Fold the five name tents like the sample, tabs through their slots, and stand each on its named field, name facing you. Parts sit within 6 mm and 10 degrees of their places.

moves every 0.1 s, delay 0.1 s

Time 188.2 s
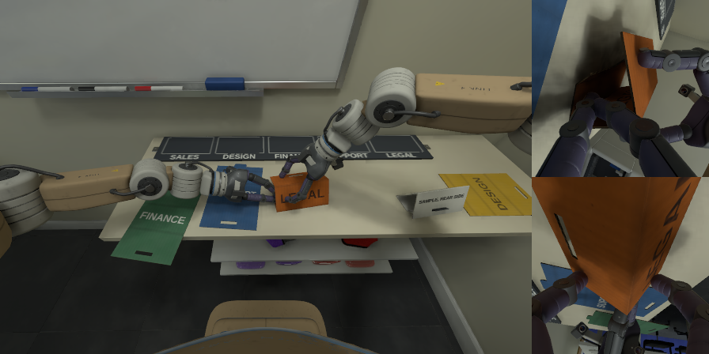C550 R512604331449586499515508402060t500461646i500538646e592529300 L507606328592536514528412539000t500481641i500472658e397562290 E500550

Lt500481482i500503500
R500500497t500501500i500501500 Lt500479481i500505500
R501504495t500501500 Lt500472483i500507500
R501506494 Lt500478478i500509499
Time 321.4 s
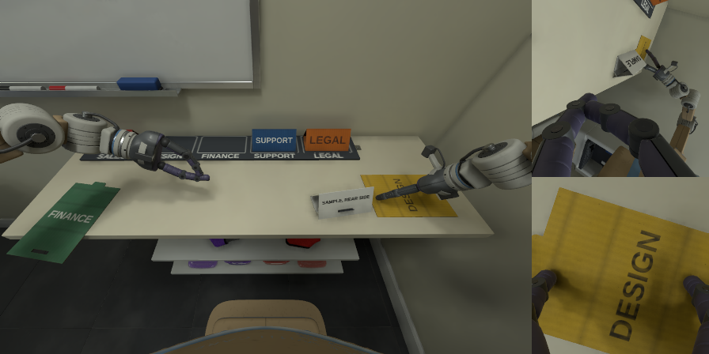C550 R597613333489591540596500527125t500430646i500571646e634527263 L461584331591541502538414535000t500474637i500468656e372541276 E500550

R522503497497513500500
R518503497496517500500t500502501 Lt500494495i500514500
R511503497497519500500
R506503496497520501500t500503502i500499501
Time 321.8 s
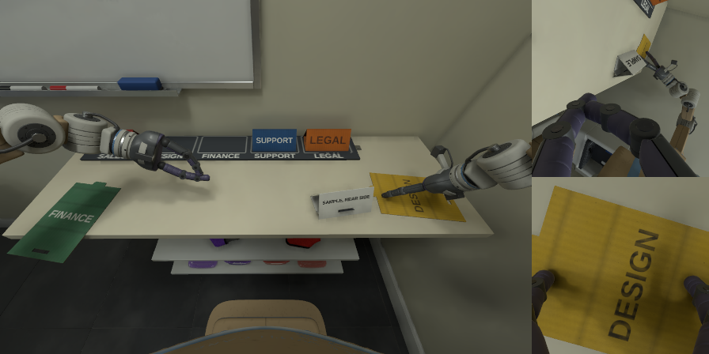C550 R604613333496592540600500510126t500427645i500571646e634527263 L461584331591541502538414535000t500474636i500467656e373541277 E500550

R503503496497520501500t500505502i500498501 Lt500492493i500517498
R502503496497520501500 Lt500493493i500514499
R501502497497520501500i500495502 Lt500493494i500516498
R501502497497520501500t500503501i500494502 Li500514498
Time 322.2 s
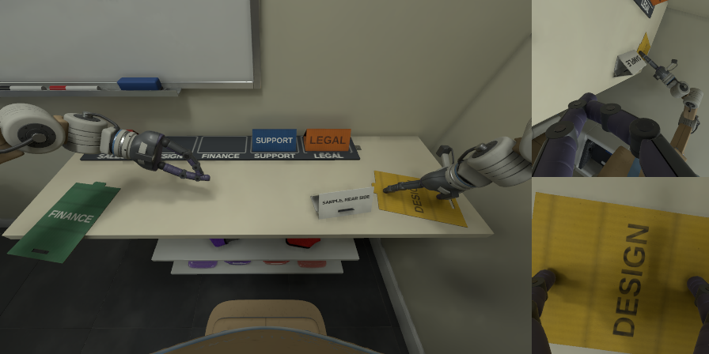C550 R605613332507593536598500482126t500429646i500574645e632526268 L461584331591541502538414535000t500475637i500468657e373541277 E500550

R501502496497520501500i500493503 Lt500494495i500516497
R501502496497521501500i500492503 Lt500493494i500513499
R501502497497521501500t500504501 Lt500493494
R501502497498520502500i500491503 Lt500492493
